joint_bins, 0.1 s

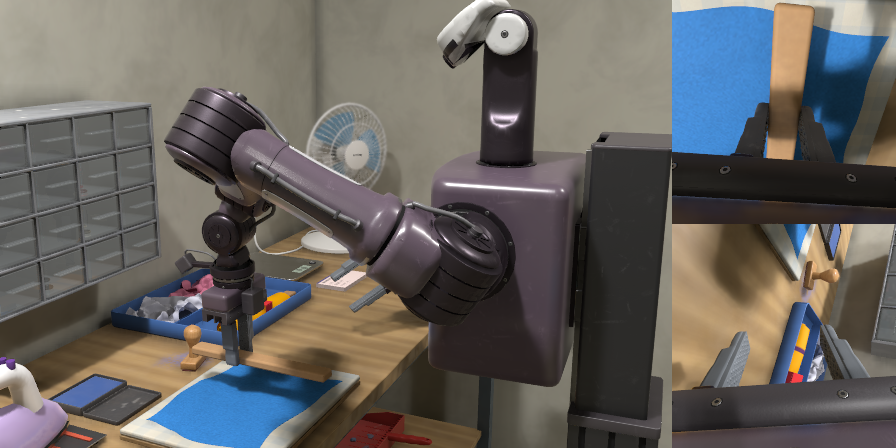R joints -33 35 47 140 -71 2 146, 391 -252 926, 65 57 -50, 38 33 87, 66. L joints 123 18 -122 104 -59 27 -10, 457 43 907, -1 -5 -100, -9 -99 5, 27. Torso joints 641. Base. Camera -146 1047 1405, 38 -89 -24, -92 -39 -1

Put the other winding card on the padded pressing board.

128 128 128 128 128 128 128 152 127 128 127 128 129 127 128 49 128 128 128 128
